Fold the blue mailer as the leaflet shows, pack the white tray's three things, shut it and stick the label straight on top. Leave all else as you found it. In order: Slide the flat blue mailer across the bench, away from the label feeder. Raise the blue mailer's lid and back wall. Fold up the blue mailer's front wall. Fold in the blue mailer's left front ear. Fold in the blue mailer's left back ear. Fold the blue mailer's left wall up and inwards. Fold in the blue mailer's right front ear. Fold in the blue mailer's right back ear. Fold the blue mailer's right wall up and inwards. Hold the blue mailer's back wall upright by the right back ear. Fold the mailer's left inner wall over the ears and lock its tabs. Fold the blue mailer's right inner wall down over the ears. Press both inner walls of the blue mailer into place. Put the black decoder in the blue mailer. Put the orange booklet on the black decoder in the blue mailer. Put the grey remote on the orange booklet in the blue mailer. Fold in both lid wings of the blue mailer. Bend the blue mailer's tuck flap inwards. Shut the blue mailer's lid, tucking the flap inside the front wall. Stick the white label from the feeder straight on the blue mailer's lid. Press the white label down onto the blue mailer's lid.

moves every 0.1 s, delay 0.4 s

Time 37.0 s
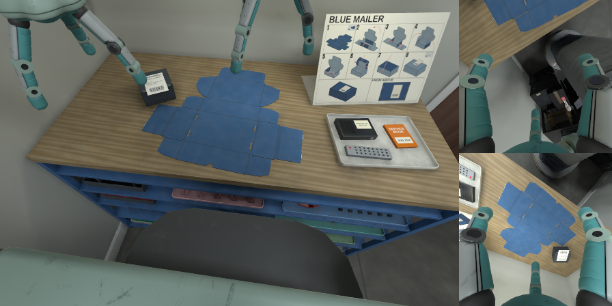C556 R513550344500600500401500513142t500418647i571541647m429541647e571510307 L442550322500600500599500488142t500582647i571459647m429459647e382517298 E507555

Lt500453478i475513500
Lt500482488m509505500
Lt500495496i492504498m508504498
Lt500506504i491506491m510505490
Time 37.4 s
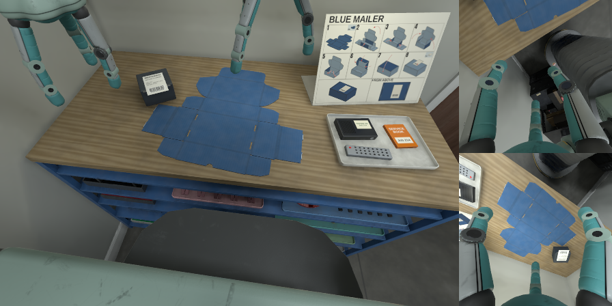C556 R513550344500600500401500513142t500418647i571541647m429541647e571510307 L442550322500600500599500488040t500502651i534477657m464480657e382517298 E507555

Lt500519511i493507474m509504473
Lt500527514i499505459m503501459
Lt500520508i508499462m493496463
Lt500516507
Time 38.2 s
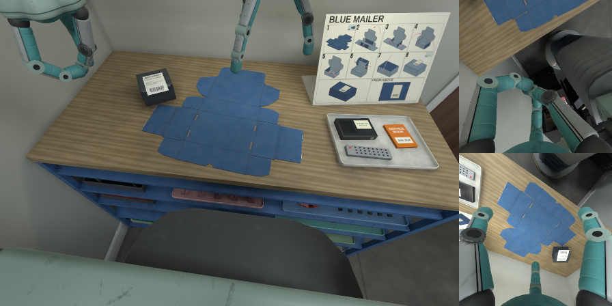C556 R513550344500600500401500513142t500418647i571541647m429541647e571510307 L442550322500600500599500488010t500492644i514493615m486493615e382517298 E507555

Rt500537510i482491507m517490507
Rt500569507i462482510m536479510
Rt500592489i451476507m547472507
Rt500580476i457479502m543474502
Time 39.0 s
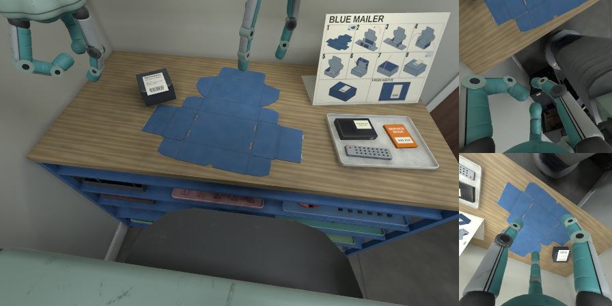C556 R513550344500600500401500513038t500499651i533523657m466519657e571510307 L442550322500600500599500488010t500500647i516490609m483491608e382517298 E507555

Rt500485509i491491474m507496474
Rt500477511i500495459m501500458
Rt500479509i506500464m496503462
Ri507505474m495505476
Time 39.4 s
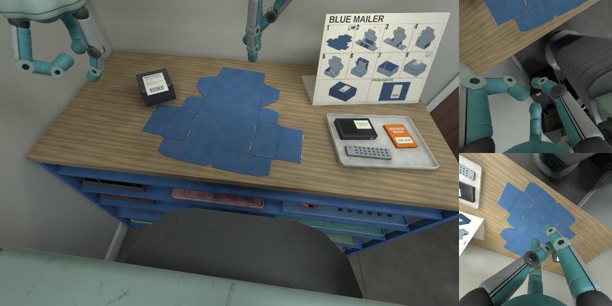C556 R513550344500600500401500513032t500530634i516514656m481510656e571510307 L442550322500600500599500488010t500500647i516490609m483491608e382517298 E507555

Rt500489505i499502486m499503491
Rt500493503i503502497m498502496
Rt500495502i502501498
R507510504501493499500 L502510511502493498500
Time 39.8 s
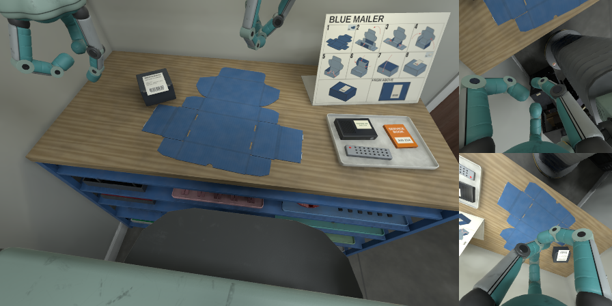C556 R513550344500600500401500513012t500510643i514506617m486507615e571510307 L442550322500600500599500488010t500500647i516490609m483491608e382517298 E507555

R516528513502482498500 L503528531504482496500
R524546522503472497500 L504545550506471494500
R529556528503466497500 L504555562507465492500
R531559530504464497500 L505559567508462491500
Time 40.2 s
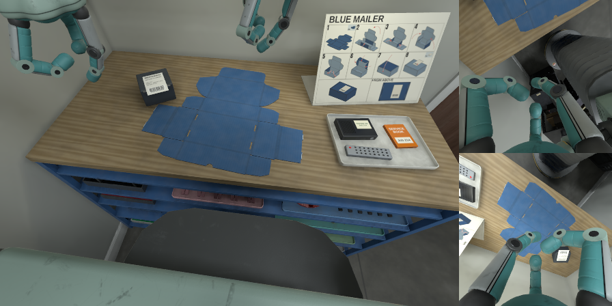C556 R513550344500600500401500513010t500502646i516509610m484510609e571510307 L442550322500600500599500488010t500500647i516490609m483491608e382517298 E507555

R531560529504463497500 L505560567508462491500
R531559528504463496500 L505560567509461491500
R531560528504463496500 L505560566509461491500
R531560528504463496500 L504560567509461491500
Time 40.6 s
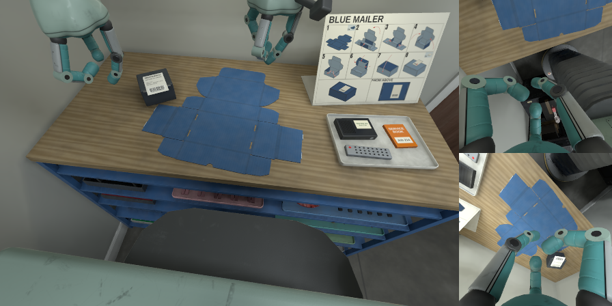C556 R520563351503600503401503485010t500500647i517509608m483510608e576518309 L443564337506600506598493516010t500500647i516490609m483490608e382529303 E507555

R532561530505463496500 L505560567509461491500
R532561530505463496500 L505561568509461491500
R532560530505463496500 L506561568509461491500
R532560529504463496500 L506561568509461491500
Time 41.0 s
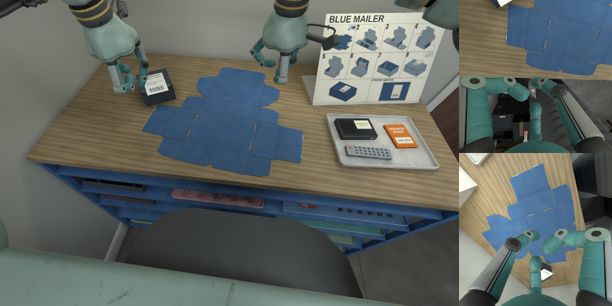C556 R529582360504600508415508448010t500500647i517509608m483510608e582529311 L444582358510598517583482553010t500500647i516490609m483490608e384543308 E507555

R532560529504462496500 L506560567509461492500
R532560529504462496500 L506560567509461492500
R532560529505463497500 L506560567510462492500
R526549523504470497500 L505550554508469493500
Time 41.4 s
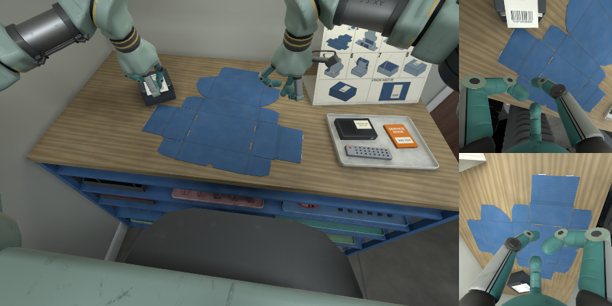C556 R538601370504599514442514420010t500500647i517509608m483510608e586540311 L446601380510595529553470580010t500500647i516490609m483490608e392557314 E507555

R517531514503480498500 L503532534506480496500
R508514506502490499500 L502514515
R502503500
hold
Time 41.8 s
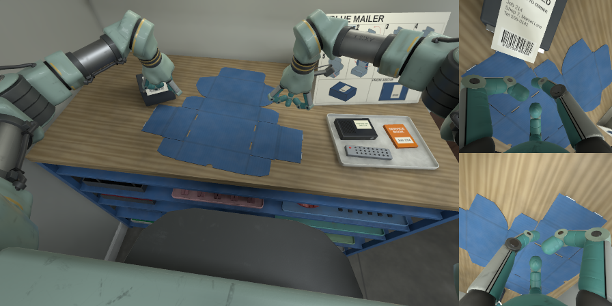C556 R546618378501598518474518405010t500500647i517509608m483510608e587549311 L447618399504592539519461590010t500500647i516490609m483490608e402567319 E507555

Li500501500
hold
R498505499 L506502497501500502500i500501501
R495513498 L513505492501500506500e509495505
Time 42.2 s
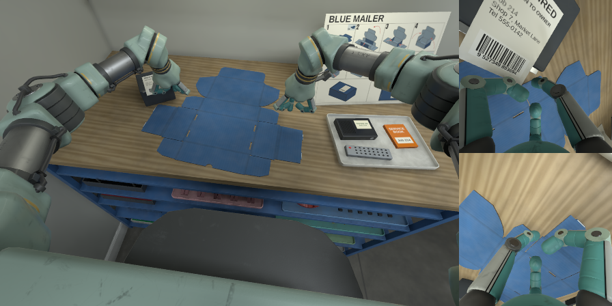C556 R550626383500598521491521403010t500500647i517509608m483510608e587554311 L447626408500590543502457590010t500500647i516490608m483490608e410572322 E507555

R492521497 L514512489501500508500e509493505
R491526497500499500500 L508518490501499508500i500500501e509494505
R492526496 L500524492501499506500e506502501
R494524496 L495527494501499504500
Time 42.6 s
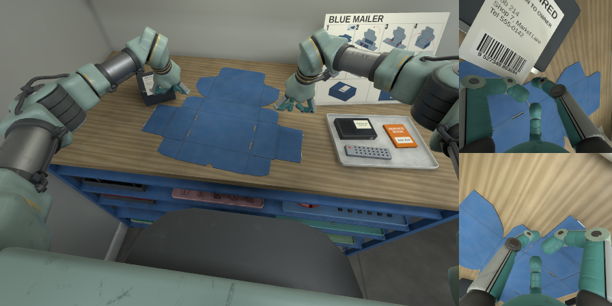C556 R550627383500598521491521403010t500500647i517509608m483510608e587555311 L447626408499590544501456590010t500500647i517491607m483490608e411572322 E507555

R495520496 L494526496
R497515497 L494523498
R498510497 L496516500
hold
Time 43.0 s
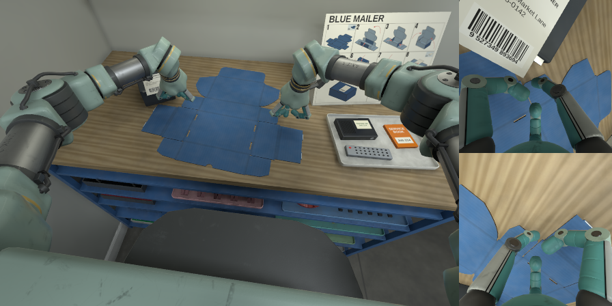C556 R548634382499598520491520402010t500500647i517509608m483510608e585559311 L450631405492589544504456590010t500500647i516491609m483490608e411571322 E507555

hold
hold
R500505498
Lt500500501
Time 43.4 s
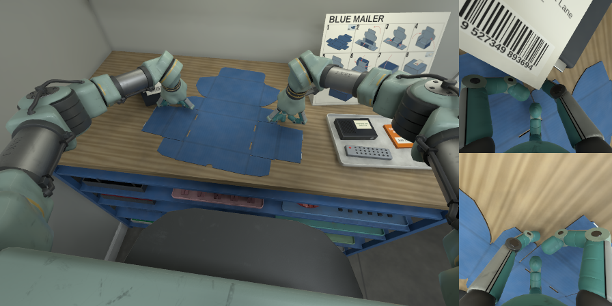C556 R547639382500598521492521403010t500501646i517509608m483510608e584562311 L448639405490589545504455589010t500500646i516491609m483490608e412574322 E507555

Rt500499501
R498504496 L501503496
R494502494 L503502493t500501501
R491501492 L505501490t500501501e500497501
R488501490 L507501487e499493502
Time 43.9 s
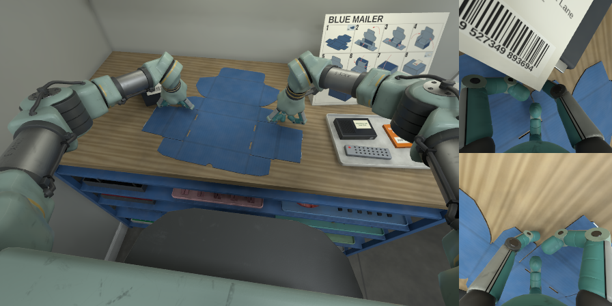C556 R547639383500598522492521403010t500501646i517509608m483510608e583563312 L448639406490588546505455589010t500499646i516491609m483490608e412575323 E507555

R491501486 L506500481497501500500
R495501481497500500500 L504500473494501500500
R499501476496500500500 L501500467491501499500t500496498
R501502474495500501500 L500500463489501499500
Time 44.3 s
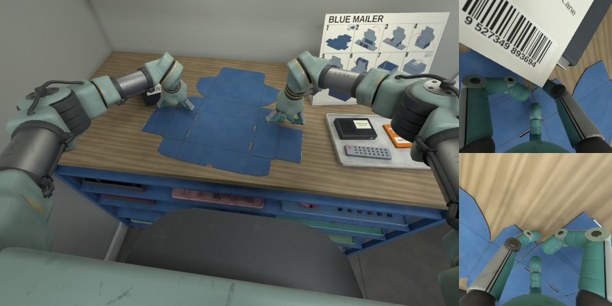C556 R545639381500598521492521403010t500500647i517509608m483510608e584562312 L449639404490588546505455589011t500503648i516491609m483490608e411573322 E507555

R502502472494500501500 L500500461488501498500t500495497
R503502472494500501500t500502499 L499500460488501498500t500494497
R503502472494499500500t500503498 L500501460487501498500t500494496
R503502472494499500500 L500501460487501498500
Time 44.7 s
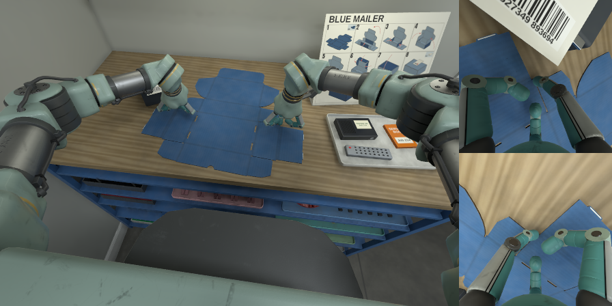C556 R544638375500598519492519402011t500498648i517509608m483510608e586561311 L450639395491591540505460592012t500503649i516491609m483490608e407571321 E507555

R503502472494500500500t500503498 L500501460487501498500t500495497
R503501473494500500500 L499500460488500498500
R503501473494500500500 L499500460488500498500t500498499
R503501473494500500500t500501500 L499501461488501498500t500499500
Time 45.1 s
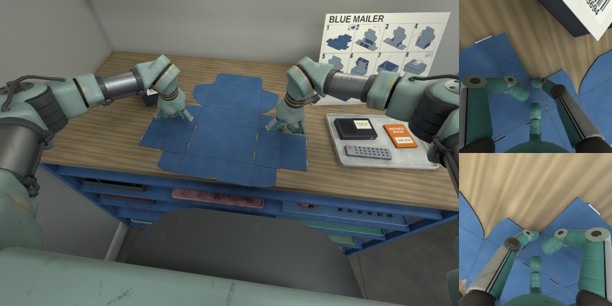C556 R544638368499599514493514401010t500499647i517509608m483510608e591560309 L450639384493595529506471596010t500499646i516491609m483490608e403569319 E507555

R502500473494500500500 L500501461488501498500t500500501
R503500473494500499500 L500500461488501498500t500501501
R502501473494499499500 L500501460488501497500t500501501
R502501473495499499500t500500501 L500501460488501497500t500501501
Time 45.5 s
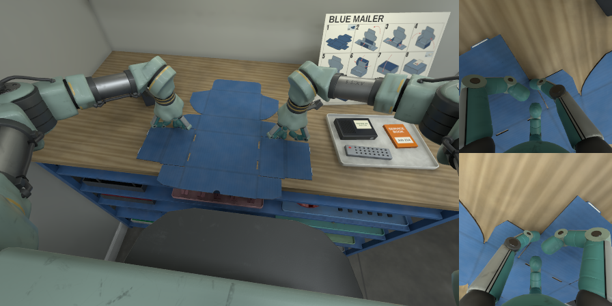C556 R545639361499600509493509401010t500501646i517509608m483510608e593560308 L449639374495598519505481598012t500497645i516491609m483490608e400568318 E507555

R502500477496500500500 L500501466490501497500t500502501
R502501484497500500500t500499501
Lt500502501
R501501495
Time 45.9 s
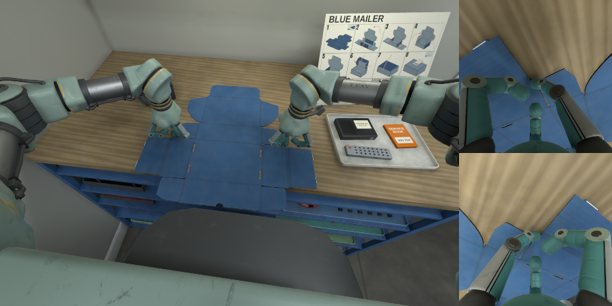C556 R545639353500600503493503400011t500501646i517509608m483510608e596559306 L449638361499600506506494600011t500498646i516491609m483490608e395568315 E507555

Rt500499500 Lt500502501
hold
Lt500502502
R497491492499503502500t500499501 L500494497498493499500
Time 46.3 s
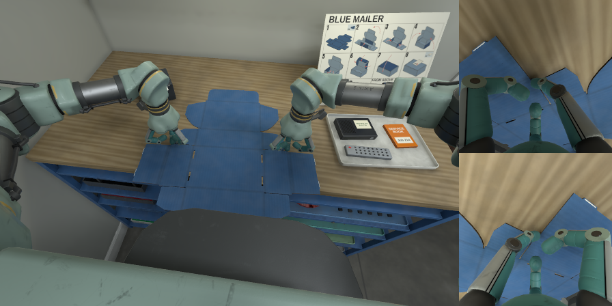C556 R546639350500600501493501400010t500501647i517509608m483510608e598559306 L450638356500600501507499600010t500499646i516491609m483490608e393568314 E507555

R491475484498507506500 L499484497497482496500
R480467471497510510500 L497475502497472494500
R470471457497512512500 L493469508497466492500t500500499
R462482445497512513500t500501499 L489471513497464492500t500499499
R458491439497512512500 L486475517497463492500
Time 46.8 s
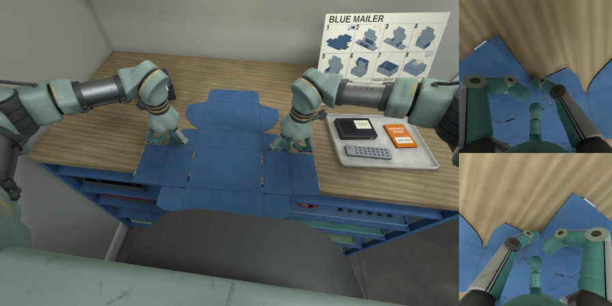C556 R545637348498600500491500400010t500499647i517509608m483510608e599558305 L449637355501600499501501600010t500501648i516491609m483490608e393567313 E507555

R456495437496512512500 L484479520497462492500
R456496437496512512500 L483481522497462491500
R455497437496512513500 L481481524497462491500
R455498437497512513500 L480481525497463491500
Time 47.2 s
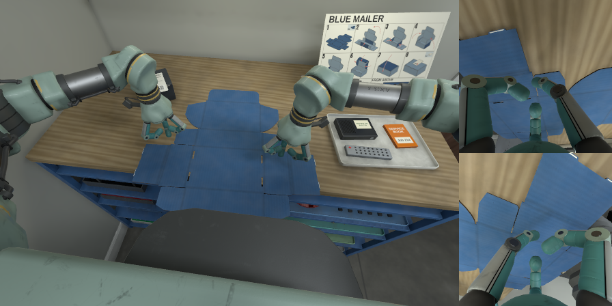C556 R534630334485599498479495402010t500500647i517509608m483510608e604559302 L447629359510599499465505593010t500501647i516491609m483490608e390566311 E507555

R455505439497511511500 L480481525497463492500
R455515442498508508500 L480482525497463492500
R464518455 L484485520497469493500
R477514471499502503500 L490490513
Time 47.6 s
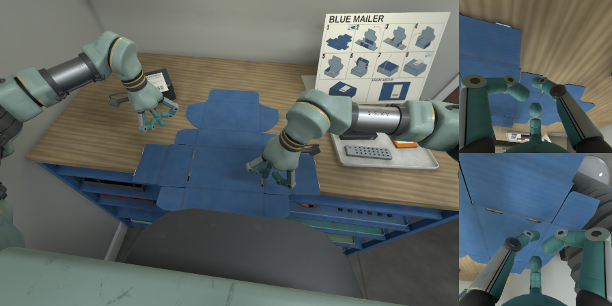C556 R520629314473596498467488406010t500500646i517509608m483510608e604568300 L442623366520598501431513572010t500500647i516491609m483490608e387566309 E507555

hold
R497502494
hold
hold
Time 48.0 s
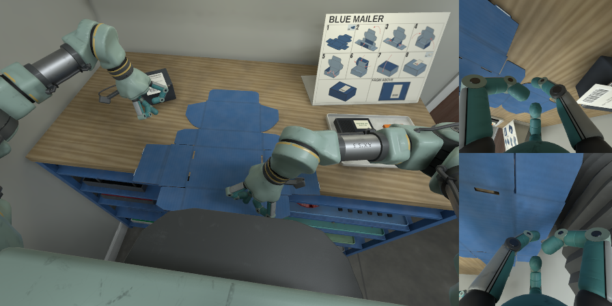C556 R508634300466594498462484409010t500500646i517509608m483510608e598578301 L436619374526596506413521544010t500500647i516491609m483490608e387566309 E507555

hold
hold
hold
R501498498 L501497497
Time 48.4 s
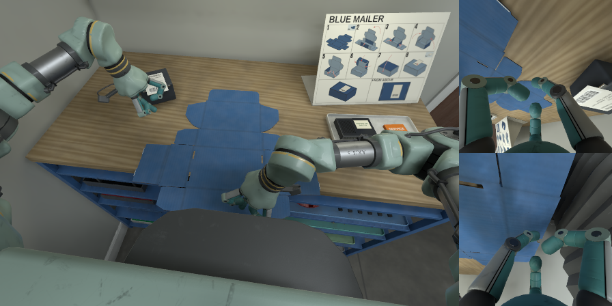C556 R507634299465594498462484409010t500500646i517509608m483510608e597580301 L436618374527596506412522542010t500500647i516491609m483490608e386566309 E507555

hold
hold
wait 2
Lt500501500m500500501
Lt500514505i504497513m496498513
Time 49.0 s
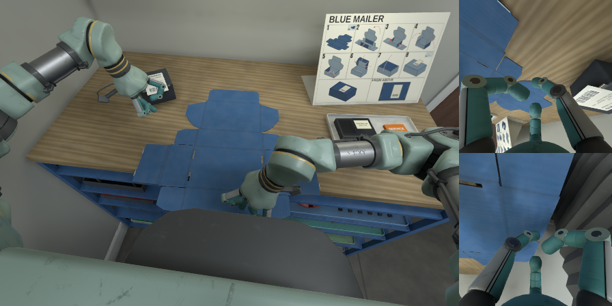C556 R507634298465594498462484409010t500500646i517509608m483510608e597579301 L436618374527596506412522542010t500500647i516491609m483490608e386566308 E507555

Lt500541508i520488532m480489532
Lt500563504i542475537m458476537
Lt500566495i550471524m451471524
hold
Lt500522493
Lm494497499
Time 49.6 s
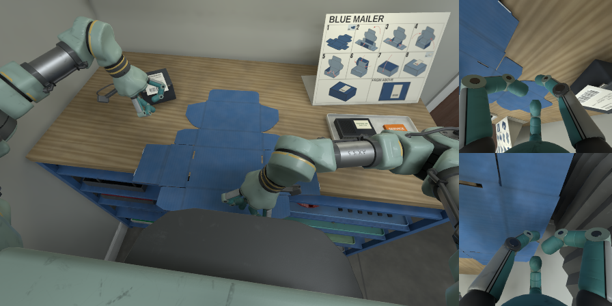C556 R507634298465594498462484409010t500500646i517509608m483510608e597579301 L436618374527596506412522542041t500526654i526485631m474485631e386566308 E507555

Lm497499500
L502498499500499499500t500494500i496502500m505503500
R501501498 L504498500498498495500t500486500i490506500m511506500
R501503498 L506498500497496490500i490506500
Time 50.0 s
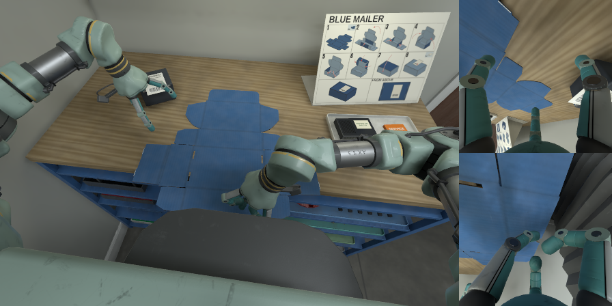C556 R507634298465594498462484409010t500500646i517509608m483510608e597579301 L436618374527596506412522542142t500580648i569460647m432460647e386566308 E507555

R501505498 L507498501495495487500t500491499i491505499m509505499
R501506498 L508498501495494485500t500495500i491505500m510506500
R501506498 L508498501494494484500t500496500i490506500m510506500
R501507498 L509498501495494484500t500495500i490506500m511506500
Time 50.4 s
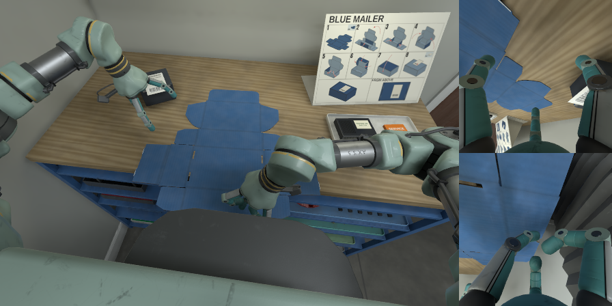C556 R507634298465594498462484409010t500500646i517509608m483510608e597580301 L436618374528596506412523541135t500575647i566462647m435462647e386566308 E507555

R501507498 L509497501495494484500t500494500i490506500m510506500
R501507497 L509498501495494484500t500493500i490506500m510506500
R501507497 L509498501494494484500t500492500i490506500m510506500
R500507498 L509498501494494484500t500491500i490506500m510506500
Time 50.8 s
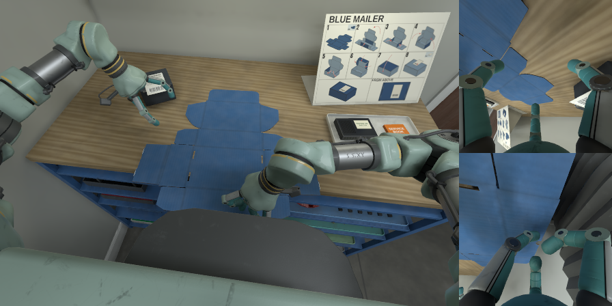C556 R507637298465594498462484409010t500500646i517509608m483510608e597581300 L439618375543590503415540533107t500564647i552470647m449470647e387570308 E507555

R500507498 L509498500494494484500t500491500i490506500m510506500
R500507498t500499501 L509498500495494484500t500491500i489506500m510506500
R500507498 L509498500495494484500t500489500i495503500m504503500
R501507498 L510498500495494484500t500488500i495503500m504503500
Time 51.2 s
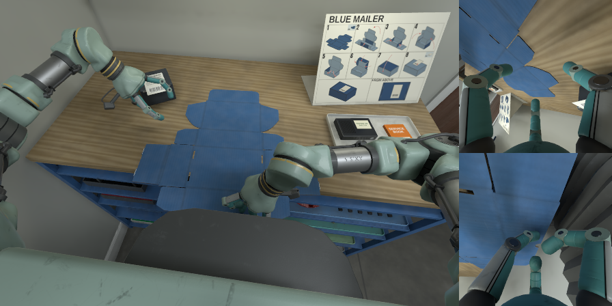C556 R507639298465594498462484409010t500500646i517509608m483510608e597582300 L442617375556583501420554526086t500557647i542476647m459476647e387573307 E507555

R501507498 L509498501494494484500t500488500
R501507498 L510498501494494484500t500497499i493504498m507503498
L509498500494495484500t500488496i481511493m519510493
L509498500495494484500t500495499i495503499m505502499
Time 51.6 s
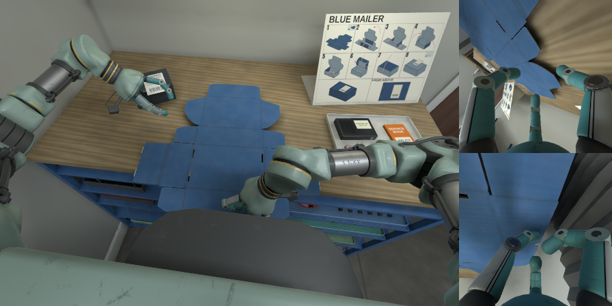C556 R507641297465594498462484409010t500500647i517509608m483510608e597584299 L445617376569572500429568518062t500545647i531482647m469482647e388577307 E507555

L509498500495494484500t500486497i488507496m512507496
L510499500495494484500t500503502i510494503m490494503
L510498500494494484500t500504502m491495503
L509500500495495485500
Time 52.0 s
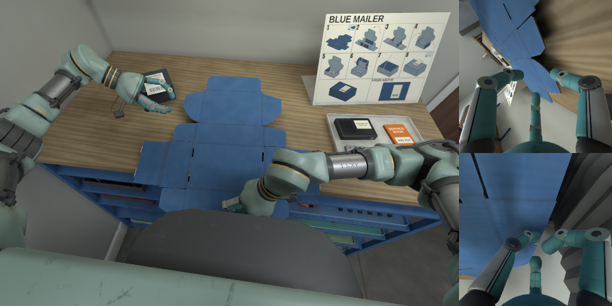C556 R507643297465594498462484409010t500500647i517509608m483510608e597586298 L448617377581559500441580509044t500535646i524486645m477486645e390581306 E507555

L507505500496496489500
L505512499i502499501
L503517499
L501519498
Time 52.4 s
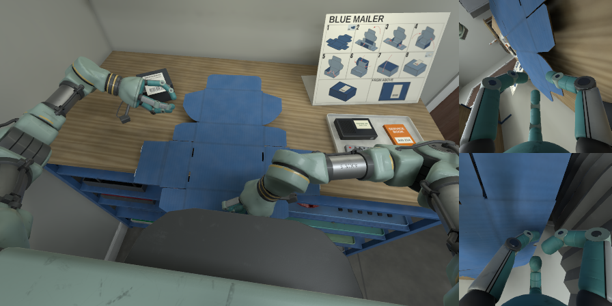C556 R507644297465594498462484409010t500500647i517509608m483510608e597586298 L451616377589545503455589501039t500530646i523487645m477487645e391586305 E507555

L501520498m499500500
Rt500499500 L501518498
L501513498
hold
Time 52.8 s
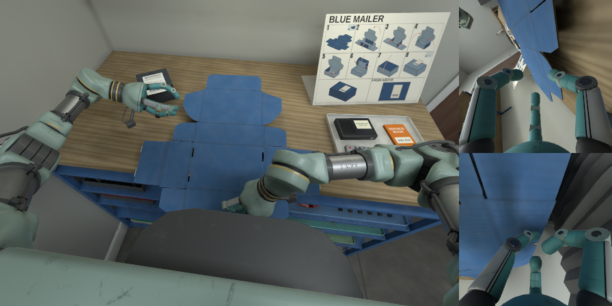C556 R507644297465594498462484409010t500500647i517509608m483510608e597586298 L452620378593536504464593496048t500532647i528484647m473484647e394590304 E507555

Rt500498501
hold
hold
hold
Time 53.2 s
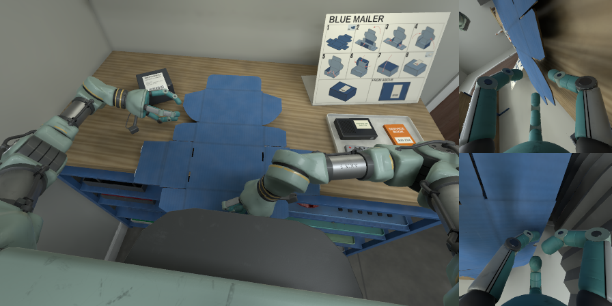C556 R507644297465594498462484409010t500500646i517509608m483510608e597586298 L452625377593536504464593496049t500532647i528484647m472484647e396592305 E507555

hold
hold
L502497499
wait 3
L518501497498499500500
L535503496497499500500
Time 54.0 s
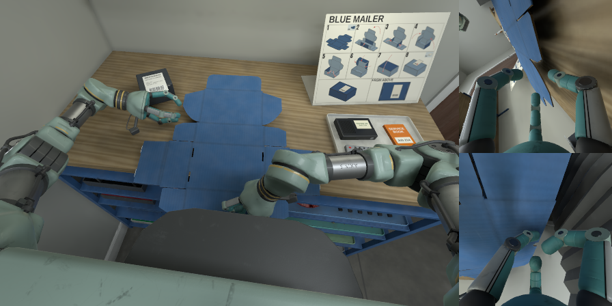C556 R507644297465594498462484409010t500500646i517509608m483510608e597586298 L452626378593536504464593496049t500532647i528484647m472484647e396592305 E507555

Rt500498502 L550504495
R501497500 L555502495498499500500
R503482507500503502500 L557500495
R505467515500506505500t500499501 L555499494
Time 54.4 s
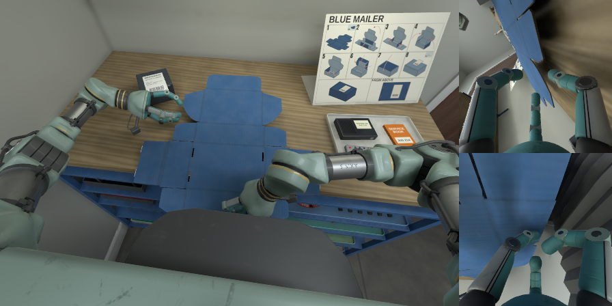C556 R507644297465594498462484409010t500500646i517509608m483510608e597586298 L454626378593536505464593495049t500532647i528484647m472484647e396592305 E507555

R507463524504513510500 L541498495
R508469530507518514500t500501499
R508479535510523517500
R508484539512525518500e527518468 L504498498
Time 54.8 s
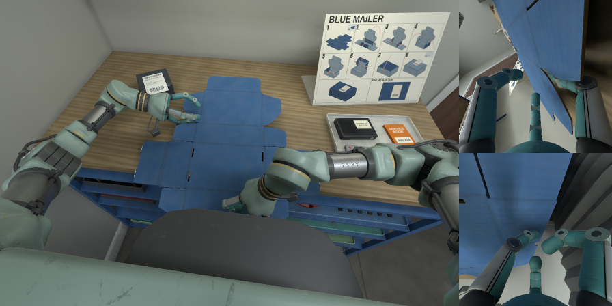C556 R507640299464593498460483410011t500499648i517509608m483510608e598584298 L473627376593536504464593493049t500533647i528484647m472484647e402598305 E507555

R508489542513526518500e521522468
R507495543512524517500e516524470
R506507546509517513500e507522478
R506519546e499517488
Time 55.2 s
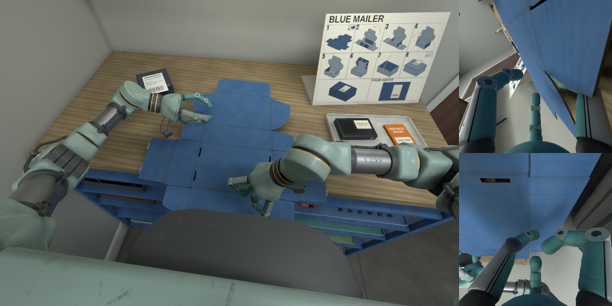C556 R508632308453587512447483417010t500500647i517509608m483510608e605584293 L479627376593536505464593493049t500533647i528484647m472484647e404599305 E507555

R504526536e495514494
R503527522501502501500e494513496
R501520509e496510496
R501512502 Le505503501
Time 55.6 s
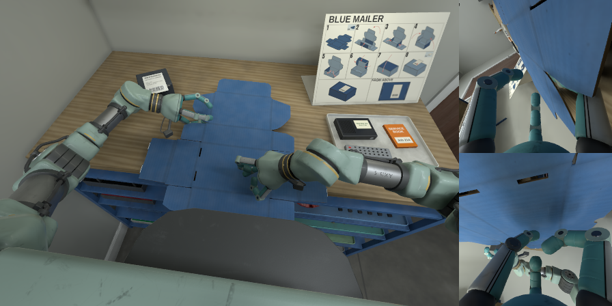C556 R510632325444576534431481430010t500500647i517509608m483510608e610592284 L479627376593536505464593493049t500533647i528484647m472484647e404599306 E507555

Rt500495503 Lt500497499
Rt500493504
Rt500492505 Lt500496499
Rt500491505 Lt500495499
